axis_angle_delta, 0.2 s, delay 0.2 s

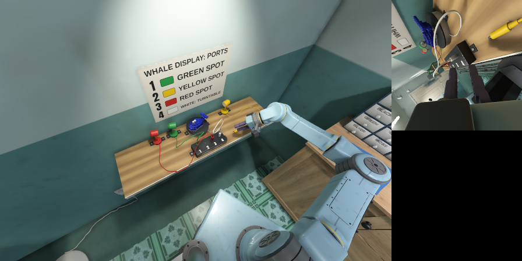R 488 278 100, -38 69 -62, 26 -56 -79, 21. Base. Head 33 55. Camera 1 224 694, 48 31 -82, 54 -84 0

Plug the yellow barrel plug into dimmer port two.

position: 1.9 -0.4 -0.2; rotation: -0.53 0.79 -0.30 17.4
base: 0.0 0.0 0.0
head: -0.1 0.0
